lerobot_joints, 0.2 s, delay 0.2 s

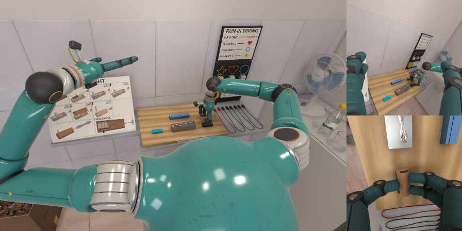R joints 92 63 -74 97 -95 79 -125, 540 -211 72, 12 1 -99, 99 1 12, 12, tips 0 -15 129, 12 14 130, -12 15 130. L joints 42 72 39 138 -89 65 -47, 389 220 487, 76 -65 -7, -61 -74 29, 126, tips 0 75 145, 12 -74 147, -12 -74 147. Torso joints 447. Base. Camera -226 194 731, 76 -22 -61, -24 -97 5
{"right_j1.pos": 92.0, "right_j2.pos": 63.2, "right_j3.pos": -74.3, "right_j4.pos": 97.1, "right_j5.pos": -94.9, "right_j6.pos": 78.8, "right_j7.pos": -125.4, "right_grip.pos": 10, "right_thumb_x.pos": 0.0, "right_thumb_y.pos": -15.2, "right_thumb_z.pos": 129.1, "right_index_x.pos": 11.5, "right_index_y.pos": 14.0, "right_index_z.pos": 130.3, "right_middle_x.pos": -11.5, "right_middle_y.pos": 14.5, "right_middle_z.pos": 130.0, "left_j1.pos": 41.8, "left_j2.pos": 71.6, "left_j3.pos": 39.3, "left_j4.pos": 138.1, "left_j5.pos": -88.7, "left_j6.pos": 65.3, "left_j7.pos": -46.6, "left_grip.pos": 100, "left_thumb_x.pos": 0.0, "left_thumb_y.pos": 75.2, "left_thumb_z.pos": 145.4, "left_index_x.pos": 11.5, "left_index_y.pos": -74.1, "left_index_z.pos": 146.5, "left_middle_x.pos": -11.5, "left_middle_y.pos": -74.1, "left_middle_z.pos": 146.5, "t1.pos": 447.4, "forward.pos": 0.0, "left.pos": 0.0, "turn_left.pos": 0.0}

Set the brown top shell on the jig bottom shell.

{"right_j1.pos": 96.0, "right_j2.pos": 51.7, "right_j3.pos": -74.7, "right_j4.pos": 96.4, "right_j5.pos": -98.9, "right_j6.pos": 81.2, "right_j7.pos": -114.1, "right_grip.pos": 0, "right_thumb_x.pos": 0.0, "right_thumb_y.pos": -13.3, "right_thumb_z.pos": 127.9, "right_index_x.pos": 11.5, "right_index_y.pos": 12.1, "right_index_z.pos": 129.2, "right_middle_x.pos": -11.5, "right_middle_y.pos": 13.1, "right_middle_z.pos": 129.6, "left_j1.pos": 41.7, "left_j2.pos": 71.5, "left_j3.pos": 39.3, "left_j4.pos": 138.1, "left_j5.pos": -88.7, "left_j6.pos": 65.3, "left_j7.pos": -46.6, "left_grip.pos": 100, "left_thumb_x.pos": 0.0, "left_thumb_y.pos": 75.2, "left_thumb_z.pos": 145.4, "left_index_x.pos": 11.5, "left_index_y.pos": -74.1, "left_index_z.pos": 146.5, "left_middle_x.pos": -11.5, "left_middle_y.pos": -74.1, "left_middle_z.pos": 146.5, "t1.pos": 447.3, "forward.pos": -0.1, "left.pos": 0.1, "turn_left.pos": 0.0}
